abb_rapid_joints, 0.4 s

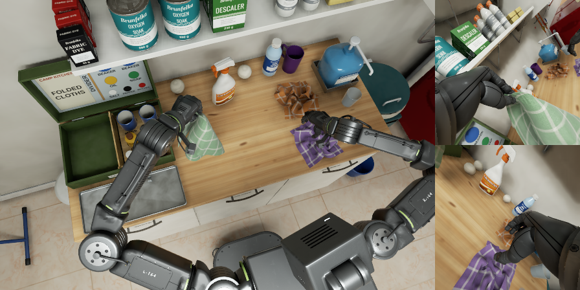R joints 96 76 -96 129 61 -62 52, 476 -257 1085, 4 1 -100, 99 14 4, 53, tips 13 7 105, 18 72 106, 3 72 105, -11 73 102, -24 74 92. L joints 108 57 -79 104 99 -52 8, 544 137 1306, 27 -27 -92, -65 65 -38, 0, tips 12 -30 105, 18 -43 106, 5 -42 107, -11 -38 102, -23 -40 92. Torso joints 794. Base. Camera 141 207 2077, 35 -12 -93, -29 -96 1
T_ROB_R: MoveAbsJ [96.0,75.6,-95.7,128.6,61.3,-62.3,52.4], vmax, fine, tool0;
T_ROB_R: g_MoveTo 52.5;
T_ROB_R: Set_thumb [12.5,7.0,104.6];
T_ROB_R: Set_index [17.7,72.1,105.6];
T_ROB_R: Set_middle [3.2,72.2,105.0];
T_ROB_R: Set_ring [-10.7,72.5,102.0];
T_ROB_R: Set_little [-23.6,74.2,91.7];
T_ROB_L: MoveAbsJ [107.6,56.5,-79.3,104.4,99.0,-52.4,8.2], vmax, fine, tool0;
T_ROB_L: g_MoveTo 0.0;
T_ROB_L: Set_thumb [12.4,-30.1,105.1];
T_ROB_L: Set_index [18.3,-42.7,105.7];
T_ROB_L: Set_middle [5.5,-42.4,106.6];
T_ROB_L: Set_ring [-10.8,-37.8,102.0];
T_ROB_L: Set_little [-23.5,-39.8,91.6];
Set_torso [794.1];
Set_base [0.0,0.0,0.0];

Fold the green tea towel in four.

T_ROB_R: MoveAbsJ [96.2,76.4,-95.4,127.9,62.4,-61.9,50.6], vmax, fine, tool0;
T_ROB_R: g_MoveTo 52.8;
T_ROB_R: Set_thumb [12.7,6.7,104.6];
T_ROB_R: Set_index [17.7,72.3,105.6];
T_ROB_R: Set_middle [3.2,72.3,105.0];
T_ROB_R: Set_ring [-10.7,72.7,102.0];
T_ROB_R: Set_little [-23.5,74.2,91.7];
T_ROB_L: MoveAbsJ [106.3,47.2,-82.4,92.7,99.0,-50.9,4.0], vmax, fine, tool0;
T_ROB_L: Set_thumb [16.3,-62.8,88.6];
T_ROB_L: Set_index [15.7,-23.3,95.9];
T_ROB_L: Set_middle [4.0,-31.1,99.9];
T_ROB_L: Set_ring [-10.8,-37.9,102.1];
T_ROB_L: Set_little [-23.4,-39.7,91.6];
Set_base [0.1,0.2,0.0];
